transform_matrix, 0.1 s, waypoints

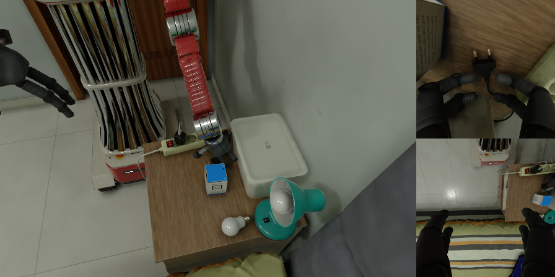R 537 -89 417, 0 0 -100, 0 100 0, 126, tips 18 -74 147, 18 74 147, -18 74 147, -18 -74 147. L 478 362 11, -10 29 -95, -95 -31 0, 28, tips 18 22 131, 18 -22 131, -18 -22 130, -18 22 130. Camera 976 181 816, -58 14 -80, 23 97 1
right matrix: -1.000 0.000 -0.005 0.537 0.000 1.000 0.001 -0.089 0.005 0.001 -1.000 0.417; gripper: 0.126; thumb: 0.018 -0.074 0.147; index: 0.018 0.074 0.147; middle: -0.018 0.074 0.147; ring: -0.018 -0.074 0.147
left matrix: 0.293 -0.951 -0.095 0.478 -0.906 -0.308 0.292 0.362 -0.307 0.001 -0.952 0.011; gripper: 0.028; thumb: 0.018 0.022 0.131; index: 0.018 -0.022 0.131; middle: -0.018 -0.022 0.130; ring: -0.018 0.022 0.130

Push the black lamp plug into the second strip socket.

right matrix: -1.000 0.000 -0.002 0.537 0.000 1.000 0.000 -0.089 0.002 0.000 -1.000 0.417
left matrix: 0.410 -0.909 -0.078 0.480 -0.886 -0.417 0.200 0.352 -0.214 -0.013 -0.977 0.005; gripper: 0.029; index: 0.018 -0.022 0.130
